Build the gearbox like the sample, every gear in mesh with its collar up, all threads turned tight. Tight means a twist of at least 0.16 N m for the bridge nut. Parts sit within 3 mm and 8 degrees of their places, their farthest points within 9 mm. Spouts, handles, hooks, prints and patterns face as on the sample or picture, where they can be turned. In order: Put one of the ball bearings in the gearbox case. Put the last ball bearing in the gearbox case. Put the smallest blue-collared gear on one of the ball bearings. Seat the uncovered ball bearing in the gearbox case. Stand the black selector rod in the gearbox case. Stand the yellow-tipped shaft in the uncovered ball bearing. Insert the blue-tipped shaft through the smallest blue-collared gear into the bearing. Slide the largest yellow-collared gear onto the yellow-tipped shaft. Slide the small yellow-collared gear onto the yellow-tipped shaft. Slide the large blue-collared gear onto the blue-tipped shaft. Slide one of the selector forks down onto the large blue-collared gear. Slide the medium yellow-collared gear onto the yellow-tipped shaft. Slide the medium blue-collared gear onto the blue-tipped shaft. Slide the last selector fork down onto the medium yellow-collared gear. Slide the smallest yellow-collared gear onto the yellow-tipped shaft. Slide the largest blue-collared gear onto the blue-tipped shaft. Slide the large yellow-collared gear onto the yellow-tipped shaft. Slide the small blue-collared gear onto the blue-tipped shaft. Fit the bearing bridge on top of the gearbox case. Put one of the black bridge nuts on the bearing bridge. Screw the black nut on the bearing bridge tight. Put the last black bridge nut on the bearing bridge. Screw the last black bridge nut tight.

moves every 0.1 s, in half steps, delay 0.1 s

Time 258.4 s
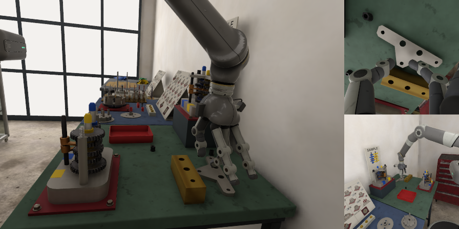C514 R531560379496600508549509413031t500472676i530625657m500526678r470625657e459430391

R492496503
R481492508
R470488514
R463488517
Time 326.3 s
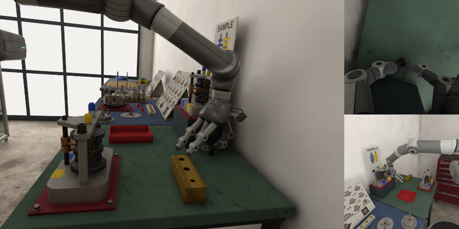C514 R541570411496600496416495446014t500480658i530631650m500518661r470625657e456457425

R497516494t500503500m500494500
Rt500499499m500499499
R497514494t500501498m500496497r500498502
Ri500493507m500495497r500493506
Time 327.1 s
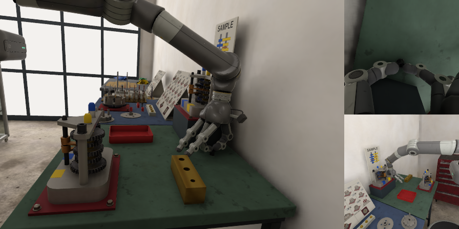C514 R541571411495600495416493446008t500482657i530631650m500513660r470618662e456459424

R497500494
R499480494
R499446494t500504498i500492508m500494497r500496503
R499414496507496493500i500491508m500493497r500495503
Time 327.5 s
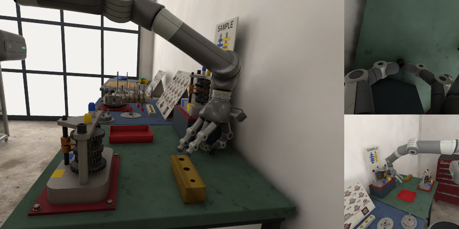C514 R541569410496600496416494446007t500482658i530627654m500513660r470612667e456456425

R486414496504482497500t500505498i500493506r500493504
R472432494502466500500i500492506m500492496r500493504
R461454489500450500500t500506497i500492506m500491495r500492504
R452470484500440500500t500507497i500492506m500490495r500492504e475432505
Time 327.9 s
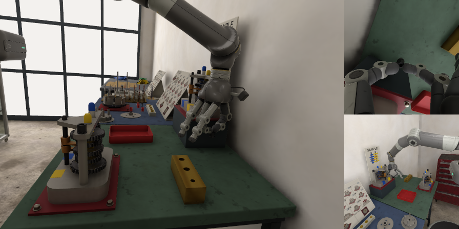C514 R538552409499600499424498435007t500482658i530618662m500513660r470605671e452438427

R446478483500436502500i500492505r500493504
R445482485500434502500i500492505r500495503
R446484483500434502500t500507496i500492505
R446484483500434502500i500492505r500498501
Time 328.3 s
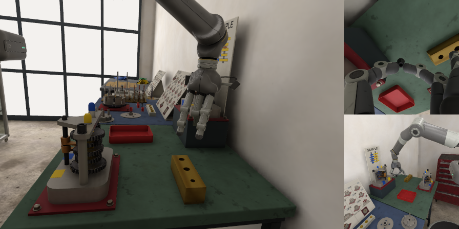C514 R526546406500600499464499407007t500483658i530608669m500513660r470597675e446423427

R446484483500434502500i500492505
R446484483500434500500i500493504r500499500
R448482483500434500500
R446482483498434502500
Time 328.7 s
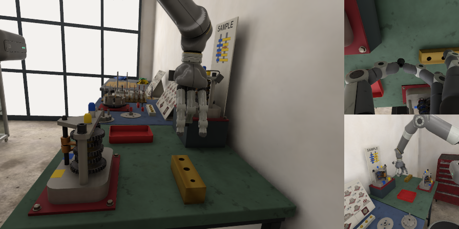C514 R514543402501600499515499401007t500483658i530599675m500513660r470595676e441409421

R446484483498434502500
R447484485500434502500
R446482483500434502500
R446484483500434502500
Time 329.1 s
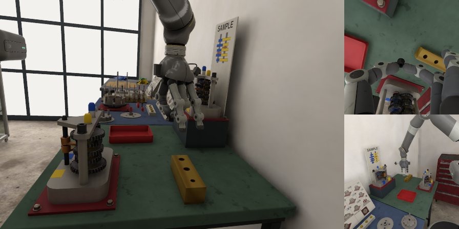C514 R502539398502600498562498422007t500483658i530597676m500513660r470595676e435397413

R445484485500434502500
R445484485500434502500
R446482483500434502500
R446482483500434502500
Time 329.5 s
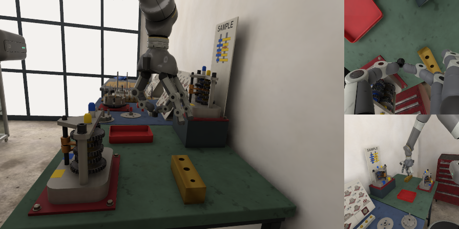C514 R490535395502600499593498463007t500483658i530597676m500513660r470595676e428388404

R448484483500436500500
R448484483500436500500
R446484483500434502500
R446484483500434502500
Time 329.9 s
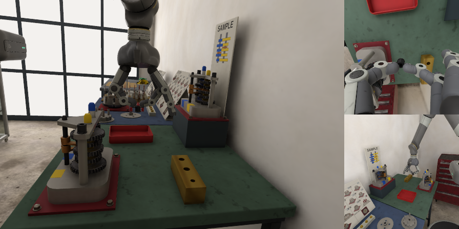C514 R478532391503600500599497513007t500483658i530597676m500513660r470595676e420381395

R448484483500434502500
R446484483500434502500
R446484483500434502500
R447484485500436502500
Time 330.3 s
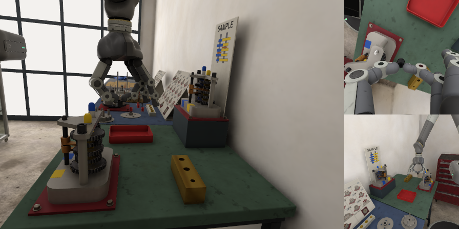C514 R466528387502600501579498561007t500483658i530597676m500513660r470595676e411375387

R451486486500440502500
R457488486500446500500
R469494490500462500500
R482500496500478502500
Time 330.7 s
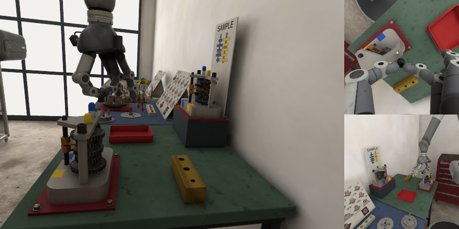C514 R455525384502600501543498590007t500483658i530597676m500513660r470595676e402371383

R492506499500490502500
R498508500
R500506500t500505497m500493497r500499500
Rt500504497i500500499m500495498r500501500
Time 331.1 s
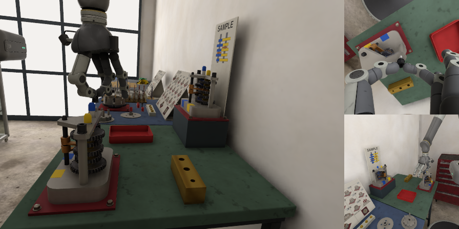C514 R452526383501600502533498594007t500483658i530597676m500513660r470595676e402371382

Ri500502499r500504498
Ri500504498r500506498
R500500500t500503498i500504498r500505497
R500508500
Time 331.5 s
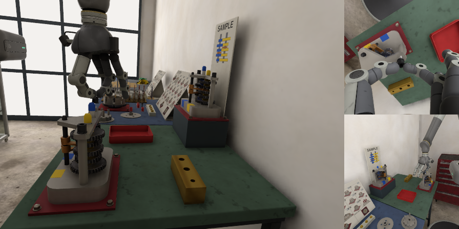C514 R452526384501600502533498594007t500483658i530599675m500513661r470598675e402371382

R500516500i500502498r500502499
R502516500
R500514502
R500514502
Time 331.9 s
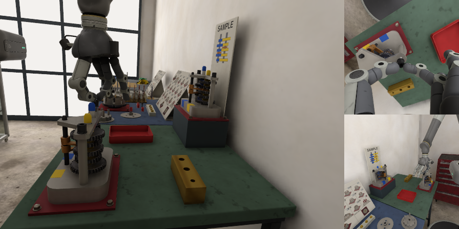C514 R453528384501600502533498594007t500483658i530601673m500513661r470602673e405372382

R500512500
R500508498
R500506500
Rt500504498i500500501m500494497
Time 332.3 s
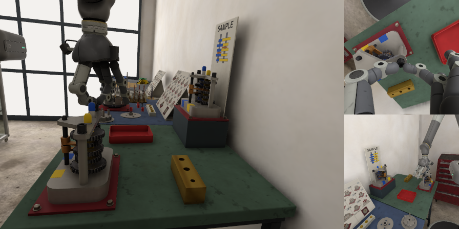C514 R452531384501600502533498594007t500482658i530602672m500513661r470602673e407374381

Rt500505498i500497502r500497501
R500504500t500506497i500495503m500493496r500495502
Ri500494503m500492496r500495502
R500504500500508500500t500508496m500489495
